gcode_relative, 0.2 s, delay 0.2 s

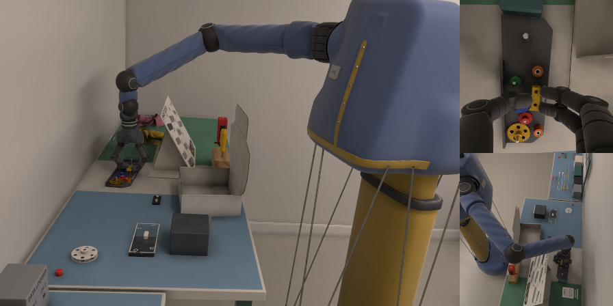R 739 -539 30, -4 1 -100, -96 29 4, 10, tips 0 -18 158, 15 15 160, -15 15 160. Camera 839 1090 666, -29 -90 -32, -96 28 8

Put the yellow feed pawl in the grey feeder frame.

G91 G1 X-0.1 Y1.1 Z-3.1 A0.0 B0.0 C0.0 S0.0
